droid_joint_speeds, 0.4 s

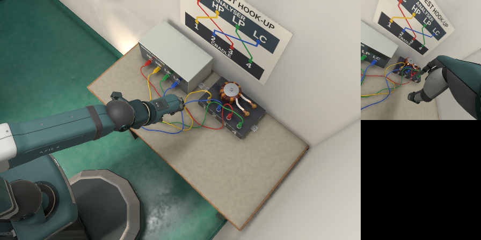R joints 4 -1 116 19 0, 571 -21 265, 14 -1 -99, 99 -7 14, 41, tips 15 8 124, 15 85 126, 6 43 75. Torso joints 555. Camera 427 -319 1087, 18 30 -94, 84 -54 -2

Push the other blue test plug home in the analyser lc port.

done
